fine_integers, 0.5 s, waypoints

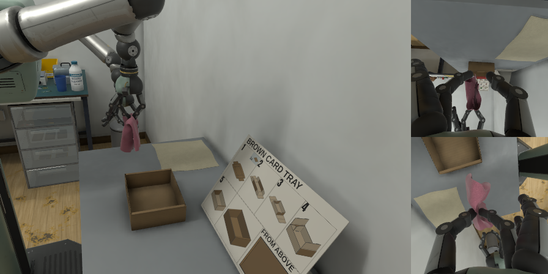R 395 -57 255, -1 1 -100, -97 26 2, 1, tips 0 -14 145, 23 77 145, 0 5 146, -23 77 145. L 417 147 136, 0 -75 -66, 100 -3 3, 24, tips 0 22 145, 23 -100 132, 0 -20 147, -23 -100 131. Base. Camera 228 -1029 670, 39 80 -45, 91 -40 8
39464,-5681,25463,19079,-24904,-260,97,0,-1404,14488,2303,7705,14523,0,463,14640,-2303,7721,14525,41746,14742,13631,17559,16767,-7566,2356,0,2167,14503,2303,-9975,13175,0,-1959,14669,-2303,-10022,13133,0,0,0

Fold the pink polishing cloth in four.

39072,-3502,25978,21527,-22959,12,0,0,-654,14216,2303,7713,14516,0,-671,14148,-2303,7804,14556,39152,14988,14058,16576,15971,-8412,2432,0,2215,14550,2303,-10301,12858,0,-1985,14624,-2303,-10294,12849,2,0,3
